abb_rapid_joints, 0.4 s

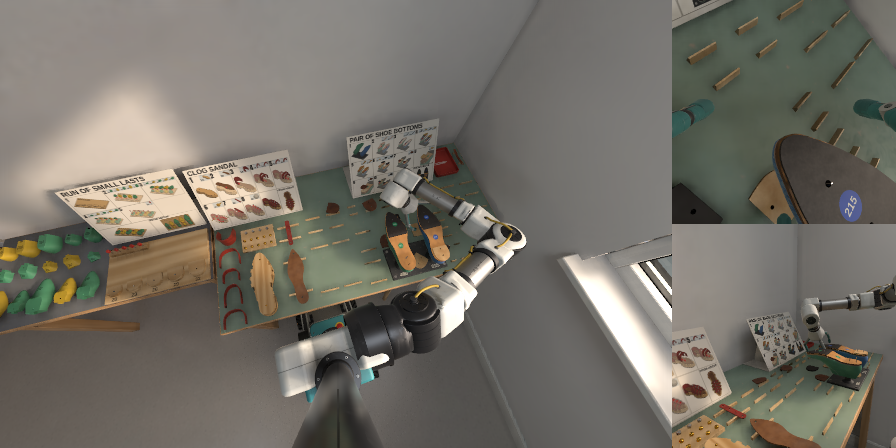R joints 49 72 -59 107 -137 106 13, 427 -535 871, -2 -62 -78, -96 -21 19, 147, tips 0 -80 200, 69 40 200, -69 40 200. Torso joints 378. Base. Camera 53 -28 1880, 39 -11 -91, -29 -96 0
MoveAbsJ [49.0,71.5,-58.6,106.8,-137.2,105.9,13.5], vmax, fine, tool0;
g_MoveTo 147.2;
Set_thumb [0.0,-80.2,199.7];
Set_index [69.2,40.0,199.7];
Set_middle [-69.2,40.0,199.7];
Set_torso [377.5];
Set_base [0.0,0.0,0.0];

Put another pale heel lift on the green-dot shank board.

MoveAbsJ [44.9,75.7,-59.6,109.8,-136.2,101.5,16.4], vmax, fine, tool0;
g_MoveTo 147.7;
Set_thumb [0.0,-80.4,199.7];
Set_index [69.5,40.1,199.7];
Set_middle [-69.4,40.1,199.6];
Set_base [0.0,0.1,0.0];
